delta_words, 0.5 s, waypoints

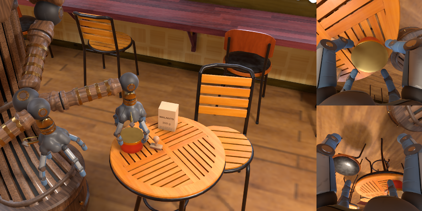R -370 1103 1068, 21 98 -3, 60 -10 79, 195, tips 0 -110 179, 109 0 179, 0 109 179, -109 0 179. L -110 1123 1284, 0 100 1, -61 1 -79, 122, tips 0 72 178, 71 0 178, 0 -70 178, -70 0 178. Camera 1841, 1 60 80, 100 -1 0

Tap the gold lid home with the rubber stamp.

Ri500500500 L right 8 up 25 near 1 tipnear 1 cw 1 close 12t500491500i492500500m500508500r508500500
